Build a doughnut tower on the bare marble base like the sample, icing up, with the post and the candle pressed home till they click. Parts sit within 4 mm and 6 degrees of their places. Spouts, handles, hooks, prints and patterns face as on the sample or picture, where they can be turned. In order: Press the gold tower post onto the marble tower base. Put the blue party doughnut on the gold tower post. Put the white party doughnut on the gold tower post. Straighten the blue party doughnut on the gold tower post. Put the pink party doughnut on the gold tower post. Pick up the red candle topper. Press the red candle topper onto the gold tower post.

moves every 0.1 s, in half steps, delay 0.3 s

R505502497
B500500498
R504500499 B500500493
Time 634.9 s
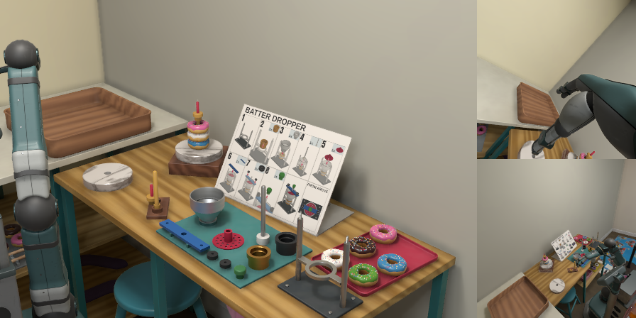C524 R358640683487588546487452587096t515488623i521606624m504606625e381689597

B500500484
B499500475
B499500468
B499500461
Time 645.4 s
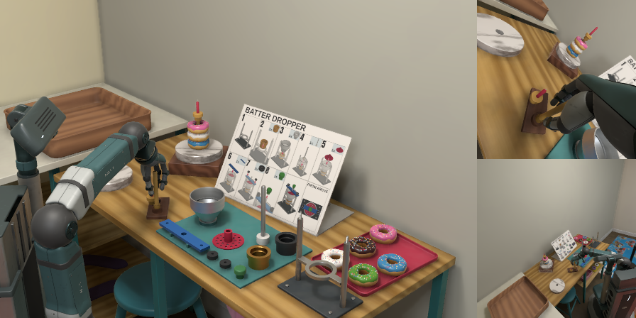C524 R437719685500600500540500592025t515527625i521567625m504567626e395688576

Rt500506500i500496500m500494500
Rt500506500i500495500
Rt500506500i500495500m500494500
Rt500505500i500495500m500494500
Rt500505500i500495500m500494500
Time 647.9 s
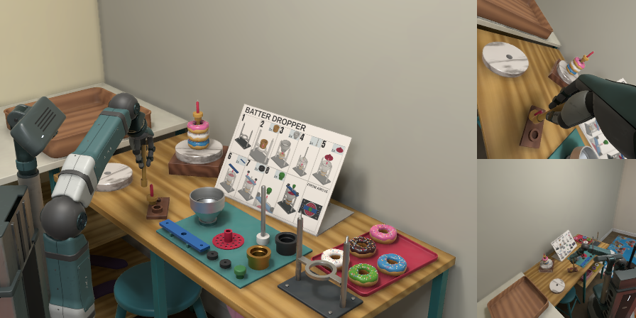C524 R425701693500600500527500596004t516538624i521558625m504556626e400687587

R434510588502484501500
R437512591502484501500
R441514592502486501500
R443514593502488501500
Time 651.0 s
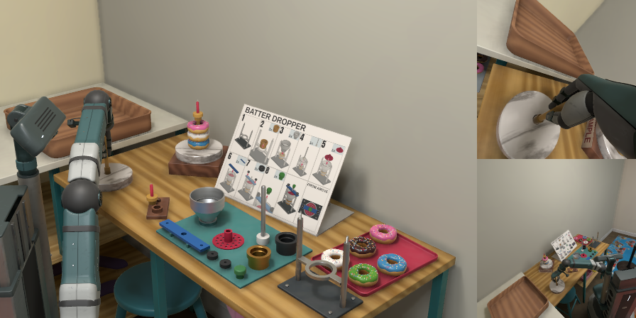C524 R392717741502600500495500600003t516538624i521557625m504556625e398699629

hold
hold
R501510498t500517494i499489495m500494497
R501518498t501524490i499484493m500491496
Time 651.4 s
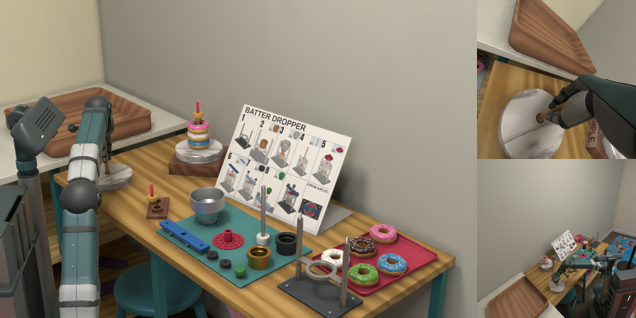C524 R392721741502600501495500600003t516538624i521557625m504556625e398698627

R501522498
R501526498500500500500t502524490
R500532500
R500536500t503525489i499486494
R500538500
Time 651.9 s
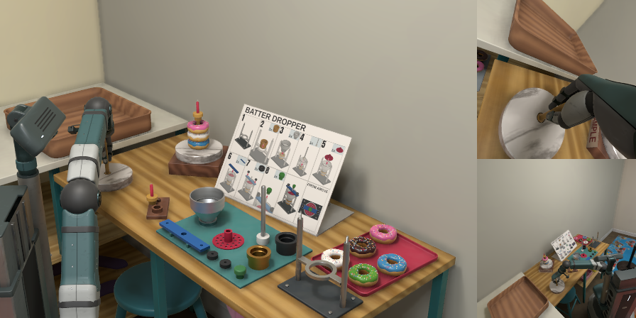C524 R392722741502600501495499600002t515538624i521556624m504555625e398697626

hold
R499536502
hold
R499534502
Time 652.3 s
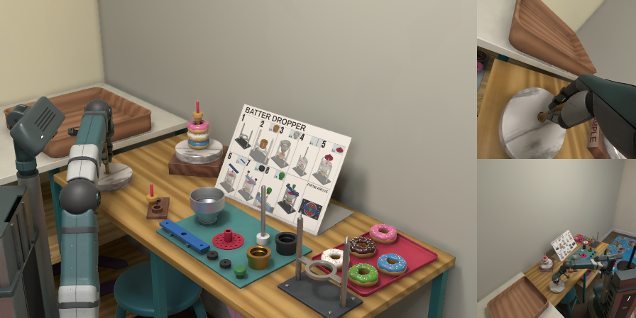C524 R392722741502600503495497600001t515539623i521556624m504555624e399696625

R499522502
R499510502
R499500502
R500492500
R500490500
hold
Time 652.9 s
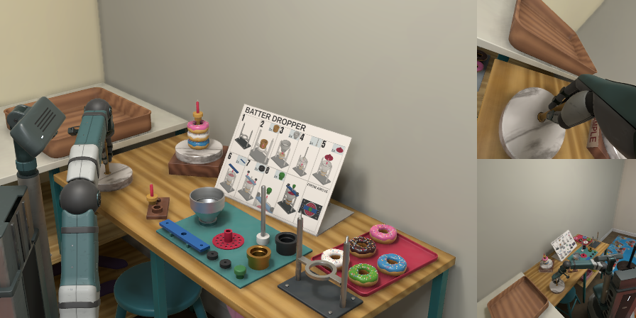C524 R392722741502600502495498600001t515539623i521556624m504555625e398697626

hold
hold
Rt502518493i499488496m501493497
Rt501506498i500496499m500498499
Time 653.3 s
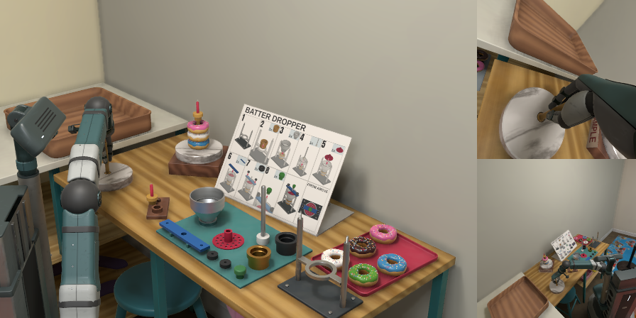C524 R392722742502600500495500600001t515539624i521557625m503555625e398698627

Rt500499500i500501500m500501500
Rt500497500i500503500m500503500
Rt500496499i500505499m500505499
Rt500489500i500511500m500512499
Rm501511499
Ri499504500m501506500
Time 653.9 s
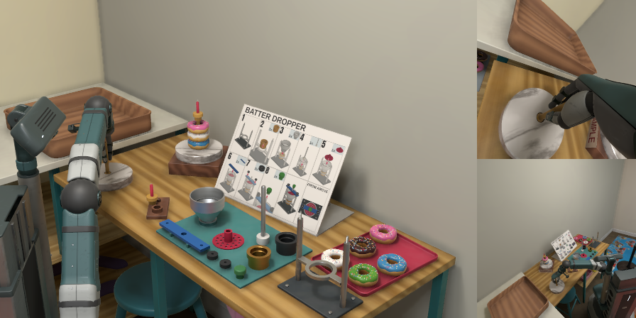C524 R392720742502600501495499600007t516536624i522560625m503558626e398698627

hold
Rm500499500
Ri500499500m500499500
hold
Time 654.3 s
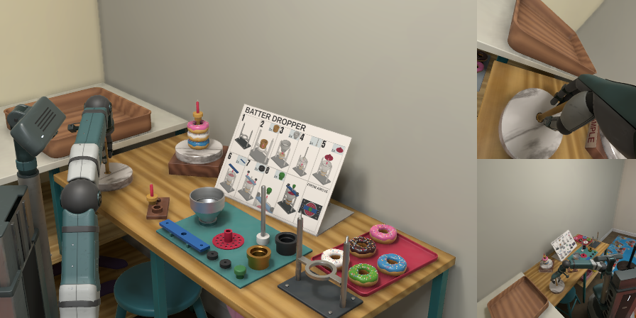C524 R392720742502600501495499600026t515526624i521568625m504569625e398698627

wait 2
R499496497
R499488497e499492510
R501480496e499482508
R501472496e499474508
R501470498e499472510
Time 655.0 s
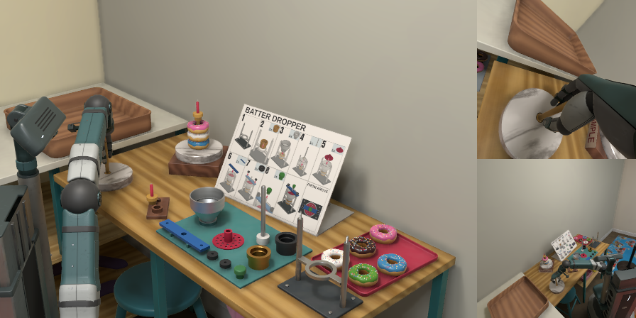C524 R392720742502600501495499600026t515526624i521567625m504568625e398698627

R499462497e499466510
R499456497e500464513
R501450498e500464515
R501446498e499466516
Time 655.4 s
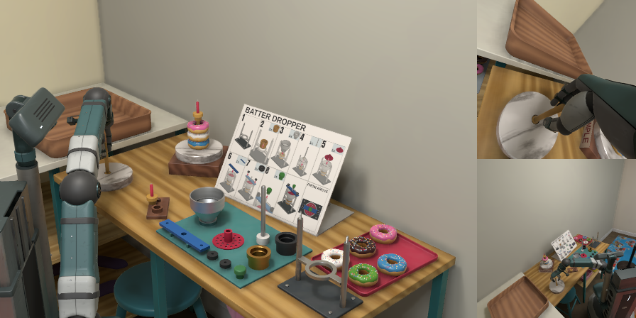C524 R392713741502600501495499600026t515526624i521567625m504568625e398690627

R501450496e500464515
R499454496e500464513
R501458498e501464511
R501458498e500464513
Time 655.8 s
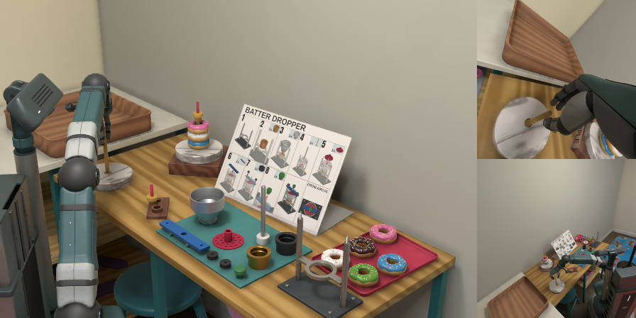C524 R392702741502600501495499600026t515526624i521567625m504568625e398681628

R501458498e500464513
R499456496e498462512
R499458496e499462510
R499458497e500464513
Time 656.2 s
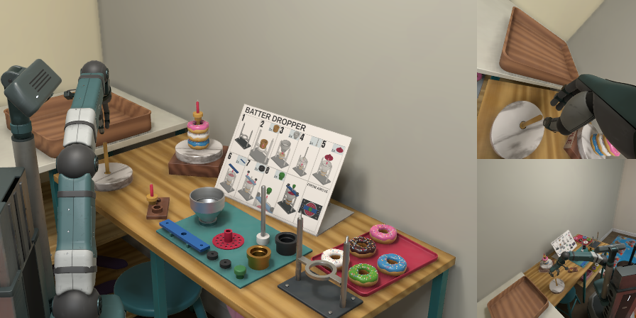C524 R392693742502600501495499600026t515526624i521567625m504568625e398672628

R501460498e500464513
R501456498e500464513
R501456496e500462513
R499456496e500464513
